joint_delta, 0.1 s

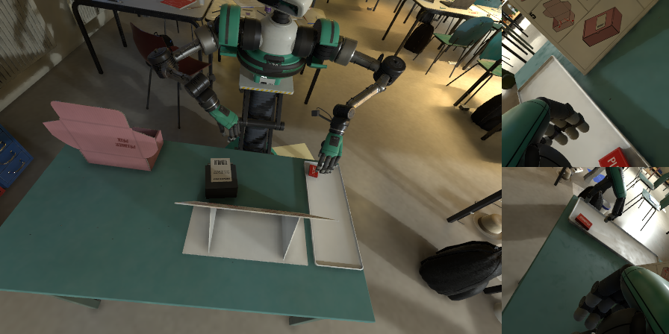R joints 55 58 -41 110 96 -78 -39, 456 -172 941, 1 0 -100, 17 98 0, 10, tips 15 34 125, 21 60 125, 4 59 125, -12 61 121, -28 62 109. L joints 89 72 -96 122 53 -51 48, 488 222 862, 0 0 -100, -97 25 0, 72, tips 15 -3 125, 21 -90 126, 4 -90 125, -13 -91 122, -27 -92 108. Torso joints 231. Base. Camera 1095 -153 1557, -62 9 -78, -1 99 13

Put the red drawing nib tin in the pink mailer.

R500499500499500500500499t500500500i500500500m500500500r500500500l500501500 L480495493491475517512501t500500500i500501500m500501500r500500500l500500500 B500500500
